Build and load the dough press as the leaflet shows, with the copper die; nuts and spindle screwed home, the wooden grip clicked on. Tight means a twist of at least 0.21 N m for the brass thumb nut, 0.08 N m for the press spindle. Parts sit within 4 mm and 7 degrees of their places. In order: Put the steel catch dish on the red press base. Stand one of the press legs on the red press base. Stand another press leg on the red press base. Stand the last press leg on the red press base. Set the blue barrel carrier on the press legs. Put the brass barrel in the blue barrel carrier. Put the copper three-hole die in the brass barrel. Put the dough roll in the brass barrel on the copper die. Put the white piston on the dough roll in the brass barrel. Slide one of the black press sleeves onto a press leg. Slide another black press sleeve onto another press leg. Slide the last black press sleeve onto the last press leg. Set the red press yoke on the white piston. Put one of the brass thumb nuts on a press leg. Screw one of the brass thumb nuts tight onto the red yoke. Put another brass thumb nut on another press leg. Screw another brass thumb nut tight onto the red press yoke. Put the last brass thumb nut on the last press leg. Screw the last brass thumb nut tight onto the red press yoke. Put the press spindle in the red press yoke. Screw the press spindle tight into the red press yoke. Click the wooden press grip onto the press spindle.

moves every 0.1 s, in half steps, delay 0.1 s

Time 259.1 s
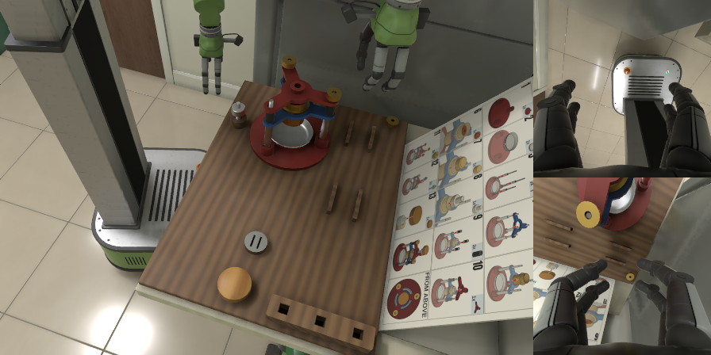C554 R559621400499600500486500599040t518472646i518528646m482528646r482472647e482568404 L471706496500600500503500400126t518574647i518426647m482426647r482574647e406604513

R526536516500404497500e521498506
R526536516500404497500e523498505
R526538516501404499500e524504506
R526538516501404499500e527508506
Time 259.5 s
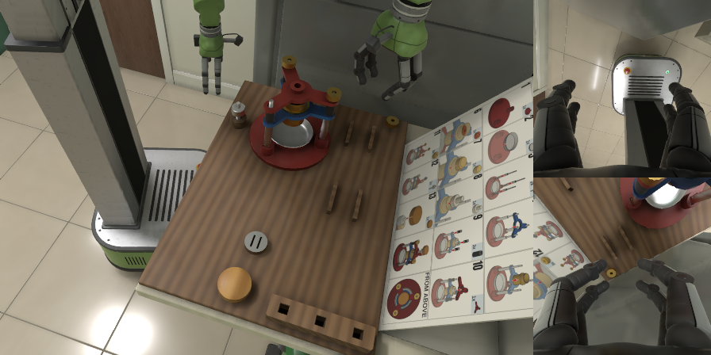C554 R565629404499600500426499567040t518472646i518528646m482528646r482472647e487567405 L471707496500600500503500400126t518574647i518426647m482426647r482574647e407604513

R528540517501404499500e526516508 Le497504500
R528538517500404497500e526516508 Le500498500
R526540516500404497500e526508508
R526540516501404499500e527512506 Le500500500
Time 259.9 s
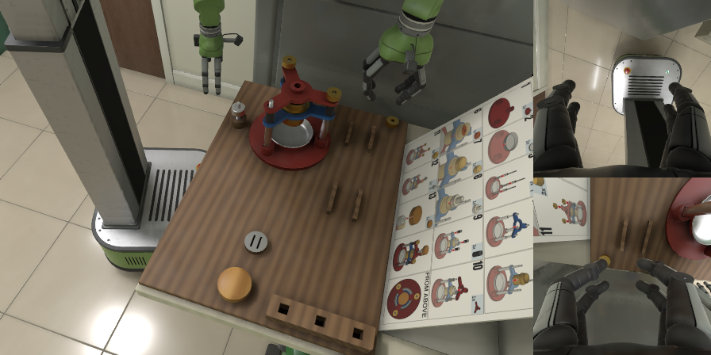C554 R571638407499600500400499504040t518472646i518528646m482528646r482472647e494569406 L471706496500600500503500400126t518574647i518426647m482426647r482574647e406604513

R525538515501408499500e529512507 Le500498500
R523534513500416497500e526514508 Le501496499
R517528511500434497500e519508506
R512518508501454499500e513502504
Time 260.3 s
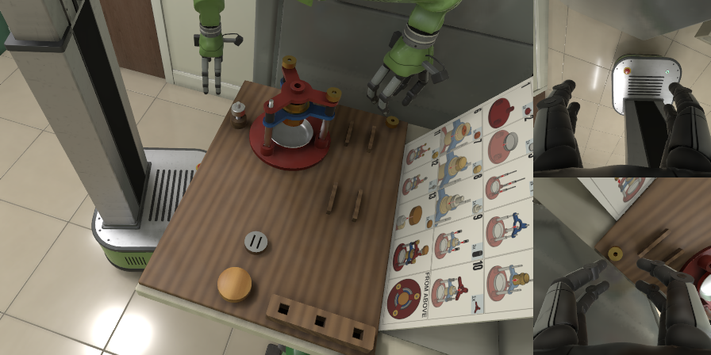C554 R576646410499600500417499444040t518472646i518528646m482528646r482472647e500571408 L471706496500600500503500400126t518574647i518426647m482426647r482574647e406604513

R504508504501476499500e507502501 Le500502500
R500500500
hold
hold
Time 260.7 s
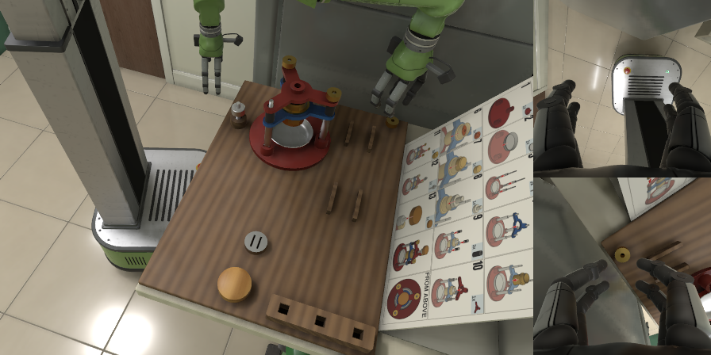C554 R578648411500600500427500432040t518472646i518528646m482528646r482472647e502571408 L470707496500600500503500400126t518574647i518426647m482426647r482574647e406604513

hold
hold
R499500499
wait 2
R497504500
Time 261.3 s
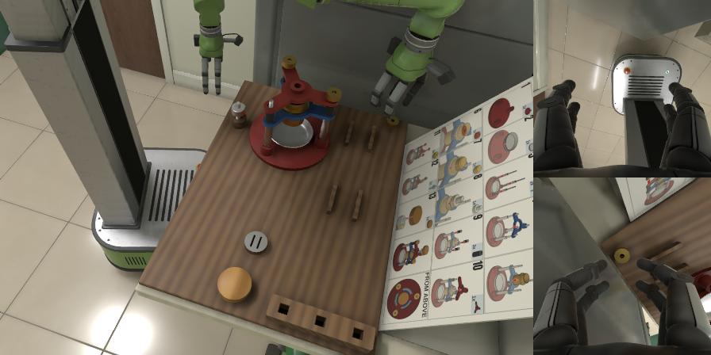C554 R578648411500600500427500432040t518472646i518528646m482528646r482472647e502571408 L471707496500600500503500400126t518574647i518426647m482426647r482574647e406604513

R497524500
R497542500
R497546500
R499538499
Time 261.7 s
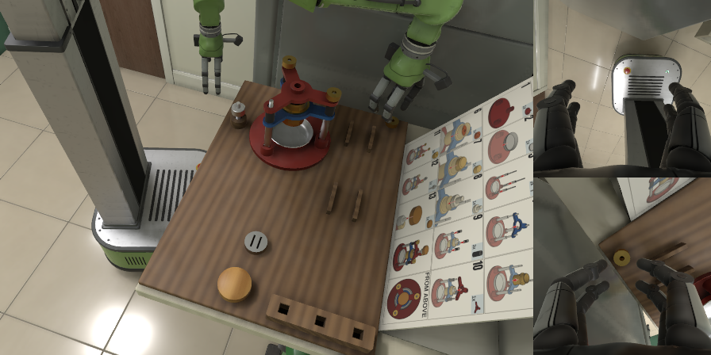C554 R578653411499600500427500432040t518472646i518528646m482528646r482472647e503573408 L470707496500600500503500400126t518574647i518426647m482426647r482574647e406604513

R497522500
hold
hold
hold
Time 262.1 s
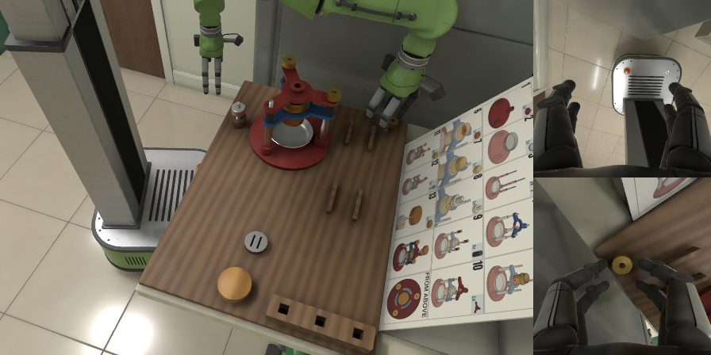C554 R578658411500600500426500432040t518472646i518528646m482528646r482472647e504574408 L471707496500600500503500400126t518574647i518426647m482426647r482574647e406604513

Rt500502500i500498500m500498500r500503500
Rt500508500i500492500m500492500r500508500
Rt500511500i500489500m500489500r500511500
Rt500502499i500497499m500497499r500504499
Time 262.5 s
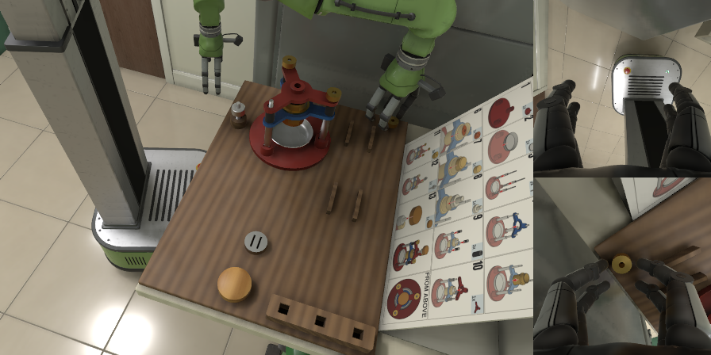C554 R578658411500600500426500432032t518477646i518525646m482524646r482476647e503574408 L471707496500600500503500400126t518574647i518426647m482426647r482574647e406604513

Rt500511496i500483495m500483494r500517494
Rt500521491i500470486m500471486r500529486
R497494500t500528486i500462479m500463479r500537479
R499472499t500527487i500464480m500475485r500525485
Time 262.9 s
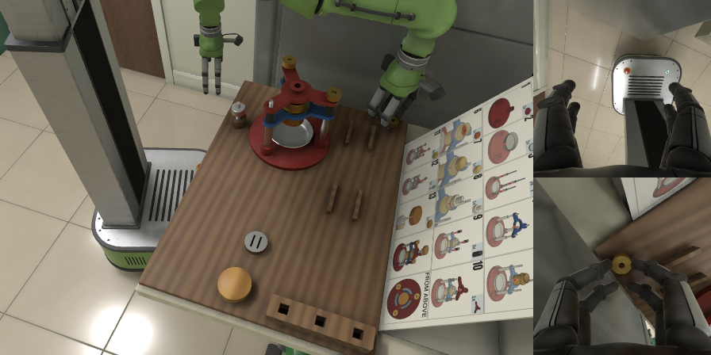C554 R578658411500600500426500432022t518481645i518519645m482509642r482492642e503574408 L471707496500600500503500400126t518574647i518426647m482426647r482574647e406604513

R499442499t500527487i500463480m500478488r500522487
R496404499499498499500t500525488i500464481m500480489r500521488
R490378496500496500500t500524489i500465483m500481490r500520490
R478364491500488500500t500523490i500467484m500482490r500519490
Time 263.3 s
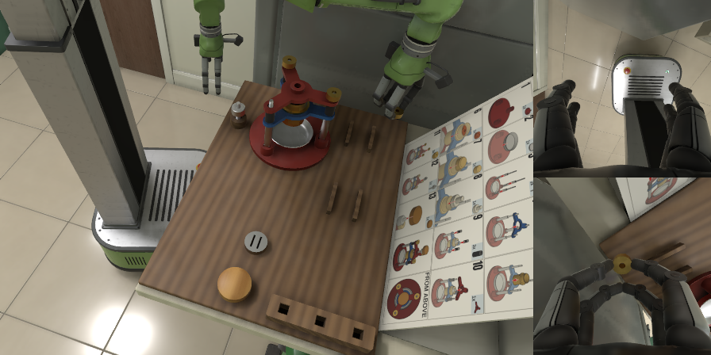C554 R578647410500600500427500432021t518482645i518519645m482505641r482495641e501572408 L471707496500600500503500400126t518574647i518426647m482426647r482574647e406604513

R463366482500476503500i500468485m500483491r500517491
R438384470500460503500t500521491i500469485m500484491r500516491
R418402456500444503500t500520492i500470487m500485493r500514493e431472483
R398434446499432504500t500519493i500472488m500487494r500513494e417494480
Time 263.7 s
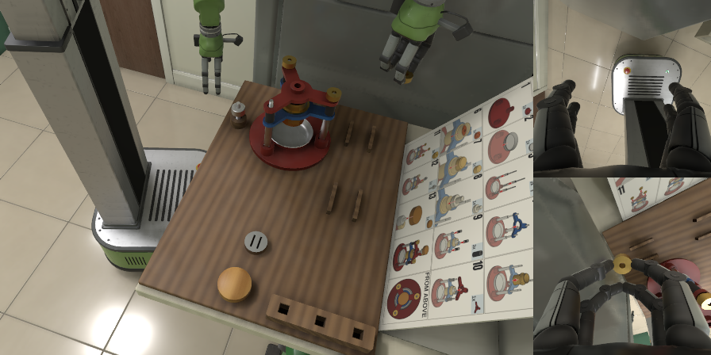C554 R568619406502600500443501418021t518482646i518519646m482506641r482495641e488563405 L471707496500600500503500400126t518574647i518426647m482426647r482574647e406604513

R392460443499428504500t500518493i500473489m500488495r500512494e413508482 Le501500499
R408486452499440504500t500517493i500475490m500490495r500510495e427512487
R437496465500458503500t500515494i500478491m500492496r500508496e452514493
R467500483499476504500t500514495i500480492m500494497r500506497
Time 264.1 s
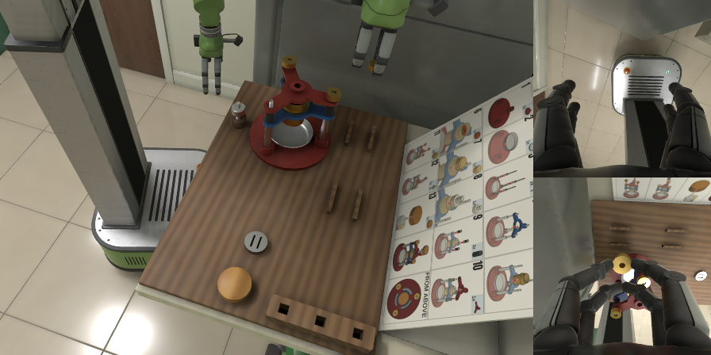C554 R550611396502600500481501402022t518482646i518519646m482506642r482495642e474565403 L470707496500600500503500400126t518574647i518426647m482426647r482574647e407604513

Rt500512495i500481493m500495498r500505498
Ri500482493m500496498r500504498
Rt501511496i500483494m500497499r500503499
R497500500
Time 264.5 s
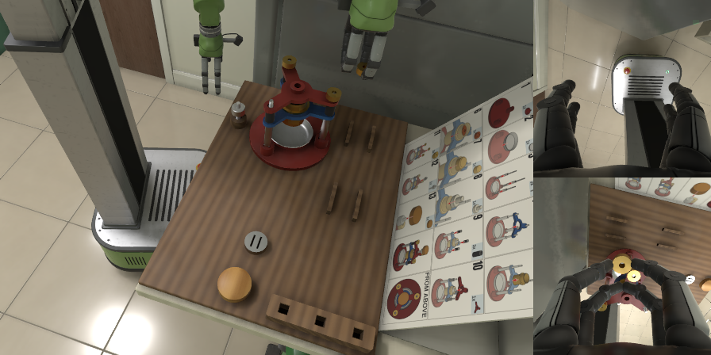C554 R546611394500600500491500400022t518481646i518519646m482506642r482494642e472566402 L471707496500600500503500400126t518574647i518426647m482426647r482574647e406605513

Ri500484495
R494500500
Rm500497499r500503499
R497500500
